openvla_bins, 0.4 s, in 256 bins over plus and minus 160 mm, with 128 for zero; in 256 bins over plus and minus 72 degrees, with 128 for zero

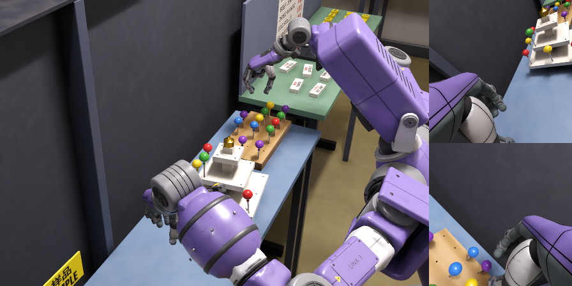R 141 -169 1696, -2 84 55, -98 -12 15, 29, tips 15 25 125, 23 68 125, 6 69 126, -10 41 66. L -96 178 1109, -1 83 55, 40 51 -76, 42, tips 15 -18 124, 24 -75 126, 6 -75 126, -10 -41 66. Camera 980, 2 -83 -55

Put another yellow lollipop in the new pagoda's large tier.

159 126 188 128 118 121 77 128 128 128 128 128 128 128 128 128 128 128 128 128 128 128 128 128 128 112 128 128 128 128 128 128 128 128 128 128 128 128
